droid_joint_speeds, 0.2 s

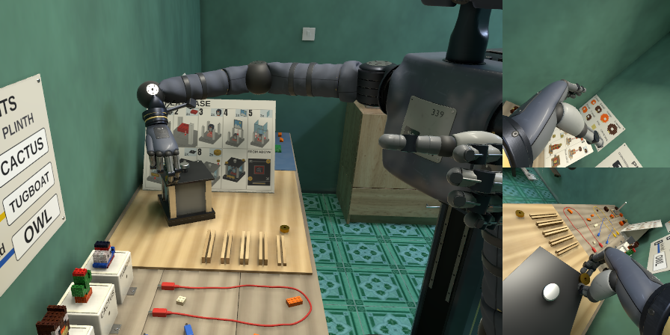R joints 86 50 -91 54 128 -84 -90, 588 -361 152, -1 1 -100, -1 100 1, 20, tips 15 29 124, 23 63 125, 6 64 125, -10 40 64, -21 39 58. L joints 25 19 16 140 0 -65 95, 517 363 481, 95 -28 14, -25 -95 -22, 96, tips 15 12 123, 21 -106 124, 4 -106 125, -13 -107 122, -28 -104 102. Torso joints 693. Base. Camera 792 610 608, -37 -84 -40, -92 40 3

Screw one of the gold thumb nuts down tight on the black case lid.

[0.01, 0.07, 0.00, 0.13, -0.04, 0.12, 0.13, 0.96, 0.000, 0.000, 0.000, 0.004, -0.009, -0.004, 0.004, -0.005, -0.001, 0.000, 0.000, -0.006, 0.000, 0.005, -0.005, 0.00, 0.00, 0.00, 0.00, 0.00, 0.00, 0.00, 0.00, 0.000, 0.000, 0.000, 0.000, 0.000, 0.000, 0.000, 0.000, 0.000, 0.000, 0.000, 0.000, 0.000, 0.000, 0.000, 0.000, 0.000, 0.000, 0.00]
